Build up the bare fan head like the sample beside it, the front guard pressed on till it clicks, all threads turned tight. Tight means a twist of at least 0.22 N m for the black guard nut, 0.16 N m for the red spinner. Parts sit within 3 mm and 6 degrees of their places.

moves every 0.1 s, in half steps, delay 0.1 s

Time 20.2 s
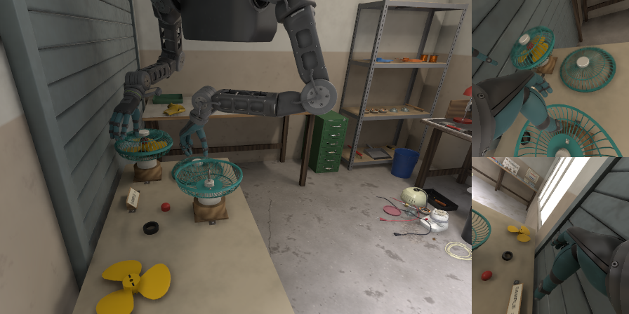C525 R410585474497596473490473404096t515488623i521606624m504606625r487607622e425533598 L466603482517598492586481453066t515494624i523412625m506413625r490460565e562544448

L504452499506438523500
L502460499504450520500
L502472499502464514500
L499482498499476509500
L500492500
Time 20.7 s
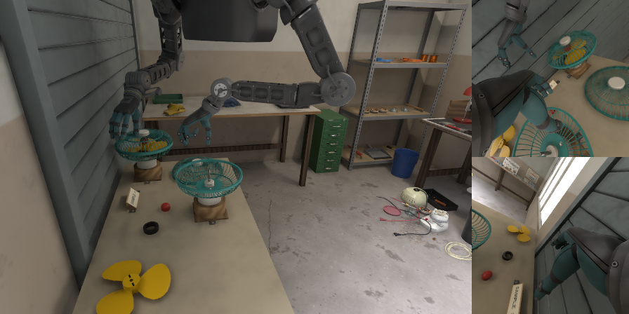C525 R410585474497596473490473404096t515488623i521606624m504606625r487607622e425533598 L466593482501600501600499495065t515493624i523413625m507413625r490460566e578539461

hold
L500500500500500500500
hold
B501500499
B505505489
B513515472
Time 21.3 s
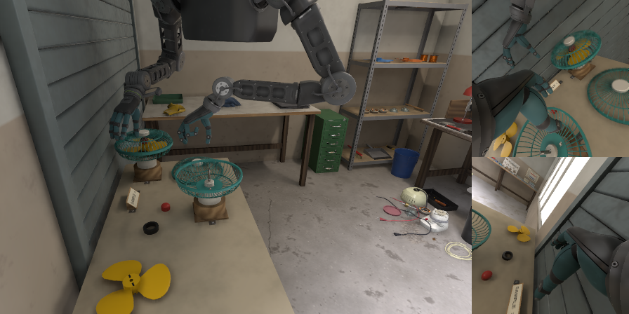C525 R410585474497596473490473404096t515488623i521606624m504606625r487607622e425533598 L466592482500600501600500498065t515493624i523413625m507413625r490460566e579539463

B522526454
B528533444
B527534443
B522530451
B513520467
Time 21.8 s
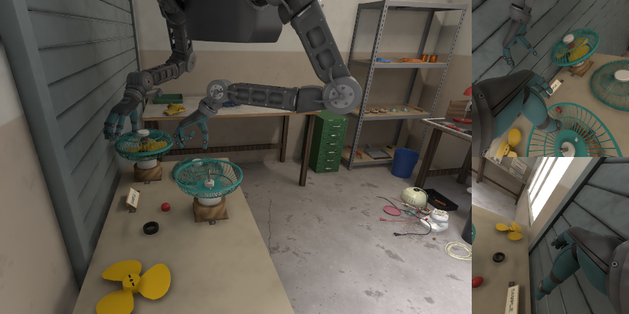C525 R408585470493596474475473407096t515488623i521606624m504606625r487607622e441533591 L464592470500600500599500483065t515493624i523413625m507413625r490460566e573539435

hold
hold
hold
L499500498
hold
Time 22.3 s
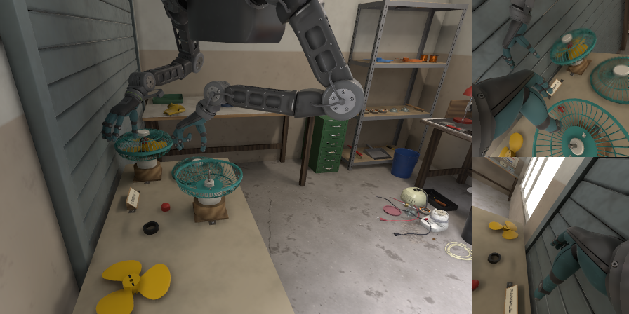C525 R407585470492596475470473408096t515488623i521606624m504606625r487607622e448533588 L464592467500600501597500477065t515493624i523413625m507413625r490460566e571539424

hold
L491508486500506500500
L479520467500512500500
L462534441500526500500
L450546424500540500500
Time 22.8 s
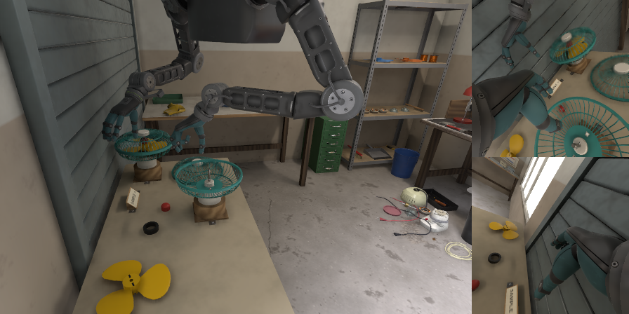C525 R407585470492596475470473408096t515488623i521606624m504606625r487607622e448533588 L462594464500600500596500473065t515493624i523413625m507413625r490460566e568539421

L439556411500554500500
L434564408500564500500
L432574415502568499500
L432586428502568499500e376494455
L434596442503564501500
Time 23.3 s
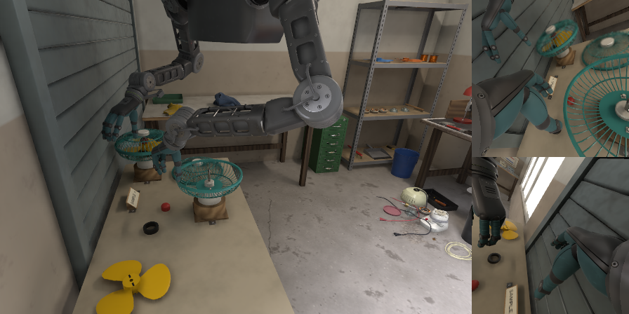C525 R407585470492596475470473408096t515488623i521606624m504606625r487607622e448533588 L447609443501600499573499432065t515493624i523413625m507413625r490460566e544536396

L441600456503556501500
L455594464501540502500
L468584475500524500500
L485564486498510501500
L494544494
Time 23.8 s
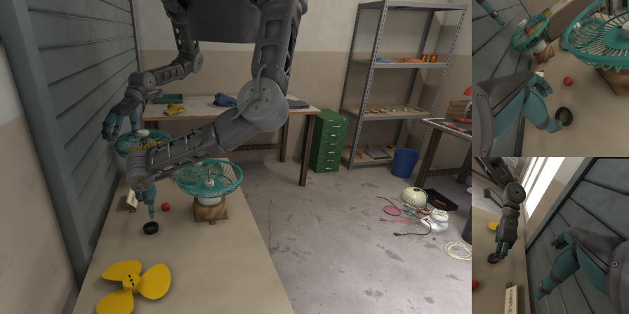C525 R407585470492596475470473408096t515488623i521606624m504606625r487607622e448533588 L433633431500600501539501408065t515493624i523413625m507413625r490460566e516539400

L501524497
hold
hold
hold
hold
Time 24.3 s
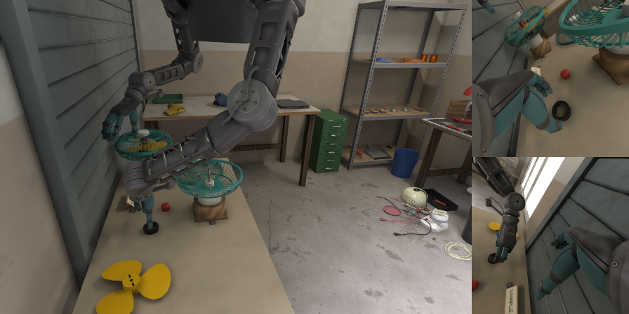C525 R407585470492596475470473408096t515488623i521606624m504606625r487607622e448533588 L432639431500600500538500407065t515493624i523413625m507413625r490460566e512541404

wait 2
L494500494
L487500487
L483500487
L487500487
hold
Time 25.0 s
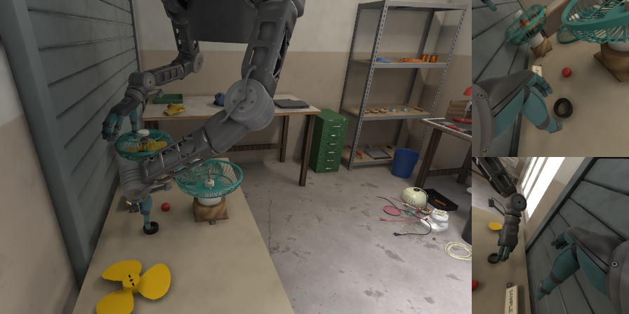C525 R407585470492596475470473408096t515488623i521606624m504606625r487607622e448533588 L431639429500600500538500407065t515493624i523413625m507413625r490460566e510540404

L497498497
hold
hold
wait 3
L506514511t500495500i500502500m500502500
L511528522t501486499i500507500m500506499r500500498
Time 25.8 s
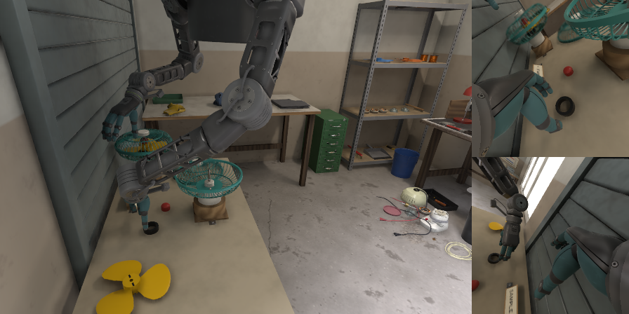C525 R407585470492596475470473408096t515488623i521606624m504606625r487607622e448533588 L430639428500600500538500407065t515493624i523413625m507413625r490460566e509540404

L512544523502502499500t500493500i500504500m500503500r500499500
L508550516t500503500i501500500m500500501r500500501
L503546508500500500500i500498500m500498501
L503532503i500498500
L500516500
